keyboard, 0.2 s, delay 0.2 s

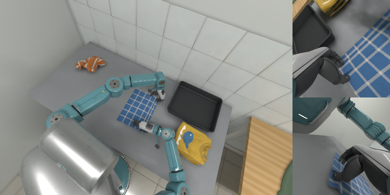R 12 883 249, -42 88 21, -79 -47 40, 42, tips 15 18 124, 21 75 125, 4 75 125. L 128 882 480, -42 88 21, -79 -47 40, 43, tips 15 -18 124, 21 -76 125, 4 -75 125. Base. Camera 1692, 6 88 47, 100 -7 0

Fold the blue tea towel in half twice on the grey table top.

R> d1 r1 z4 thumb 0 1 0 L> d1 r2 l1
